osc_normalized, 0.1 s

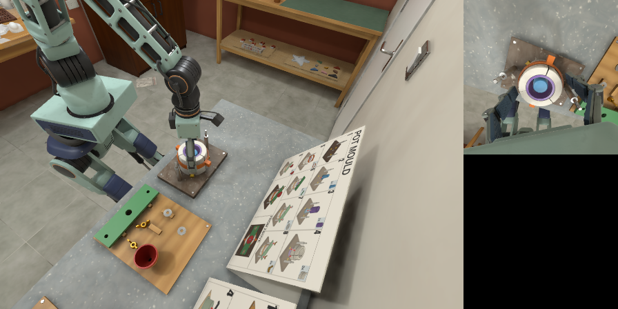R 424 -90 927, -1 0 -100, 29 -96 -1, 116. Base. Camera 602 -495 1482, -8 61 -79, 98 20 6

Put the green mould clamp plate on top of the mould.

[-0.038, -0.068, 0.075, 0.000, 0.000, 0.085, -0.64, 0.000, 0.000, 0.000]
